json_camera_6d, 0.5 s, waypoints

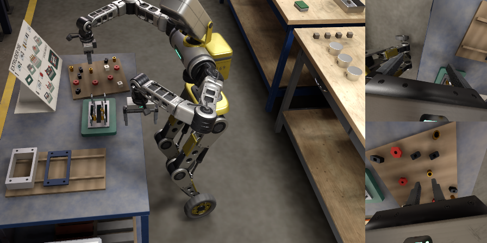R -488 -325 2001, -5 71 70, -28 -69 67, 28. L -175 0 1599, -6 71 71, -99 6 -14, 110. Base. Camera 1320, 6 -71 -71
{"right": {"position": [-0.488, -0.325, 2.001], "rotation": [-0.960, 0.159, -0.232, -0.276, -0.687, 0.672], "gripper": 0.028}, "left": {"position": [-0.175, 0.000, 1.599], "rotation": [0.137, 0.707, -0.694, -0.989, 0.055, -0.139], "gripper": 0.110}, "base": [0.000, 0.000, 0.000]}

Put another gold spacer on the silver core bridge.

{"right": {"position": [-0.495, -0.300, 2.041], "rotation": [-0.963, 0.150, -0.224, -0.264, -0.691, 0.673], "gripper": 0.028}, "left": {"position": [-0.175, 0.000, 1.599], "rotation": [0.137, 0.707, -0.694, -0.989, 0.056, -0.139], "gripper": 0.110}, "base": [0.000, 0.000, 0.000]}
